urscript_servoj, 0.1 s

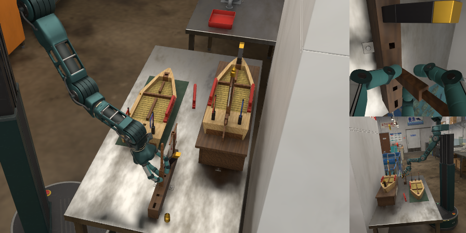R joints 54 31 56 17 -96 -3, 447 -385 104, 52 -27 -81, 40 -76 51, 27, tips 0 -20 152, 17 10 152, -22 13 152. Torso joints 812. Base. Camera 214 -1454 1294, 19 74 -64, 97 -23 2
servoj([0.9415, 0.5444, 0.9837, 0.2907, -1.6768, -0.0487])
rq_move(209)
set_thumb([0.000, -0.020, 0.152])
set_index([0.017, 0.010, 0.152])
set_middle([-0.022, 0.013, 0.152])
set_torso([0.812])
set_base([0.000, 0.000, 0.0000])

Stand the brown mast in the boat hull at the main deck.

rq_move(217)
set_thumb([0.000, -0.016, 0.152])
set_index([0.013, 0.008, 0.152])
set_middle([-0.023, 0.013, 0.152])
set_base([0.000, 0.000, 0.0001])
